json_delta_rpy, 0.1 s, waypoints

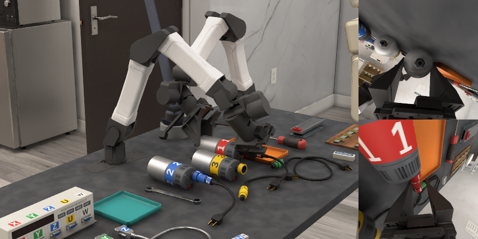R 371 -21 47, 10 67 -74, -16 74 65, 34. L 204 -68 37, 83 -5 -56, -18 92 -35, 65. Camera 1443 -1304 661, -70 65 -30, 68 74 -1

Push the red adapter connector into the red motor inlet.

{"right": {"position": {"x": 3.0, "y": -3.2, "z": -2.2}, "rotation": {"roll": 10.0, "pitch": 4.0, "yaw": 2.0}}, "left": {"position": {"x": 0.1, "y": -0.3, "z": 0.0}, "rotation": {"roll": 0.2, "pitch": 0.0, "yaw": -0.2}, "grip": 0.73}}
